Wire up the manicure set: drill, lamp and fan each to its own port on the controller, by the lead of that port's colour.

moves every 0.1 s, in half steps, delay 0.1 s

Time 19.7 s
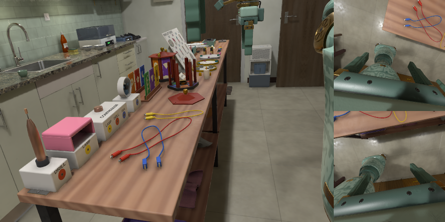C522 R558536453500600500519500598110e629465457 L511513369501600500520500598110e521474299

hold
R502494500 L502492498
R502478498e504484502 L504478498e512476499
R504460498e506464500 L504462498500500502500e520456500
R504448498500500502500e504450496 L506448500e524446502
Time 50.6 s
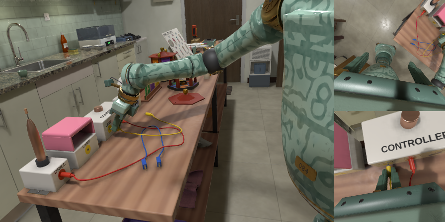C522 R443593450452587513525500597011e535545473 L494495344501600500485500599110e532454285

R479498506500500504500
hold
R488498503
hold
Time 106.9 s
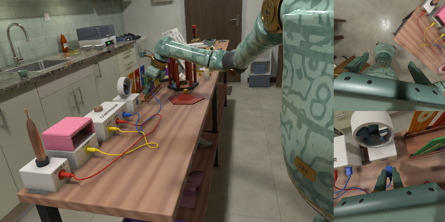C522 R467584516452587511525502597017e557550479 L493495344501600500485500599110e532454285

R481544488505500512500
R476522498
R478506504500500502500
R482502505500500502500
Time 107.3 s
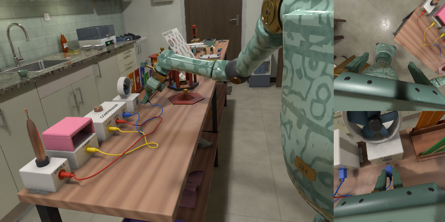C522 R463593514445583513525501597017e557556474 L493495344501600500485500599110e532454285

R484498505
R484496505
R481496507500502502500
R479496506502502504500
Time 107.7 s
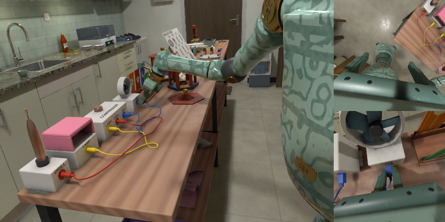C522 R460593515445583513525502597017e553555474 L493495344501600500485500599110e532454285

R481496507
R488496503
hold
hold
R496496502500500502500
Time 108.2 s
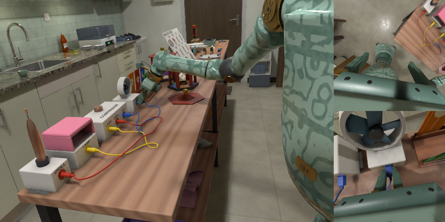C522 R458593515445583513525501597017e552555474 L494495344501600500485500599110e532454285

R504496498
R504496498
hold
R502496498500500500500
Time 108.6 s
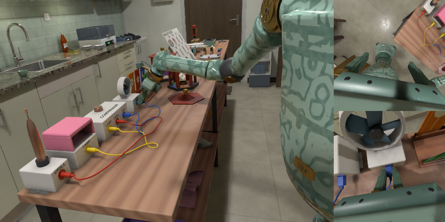C522 R458593515445582513525502597017e553555474 L493495344501600500485500599110e532454285

hold
R502498500
hold
R502498500
hold
R502498498500500500524
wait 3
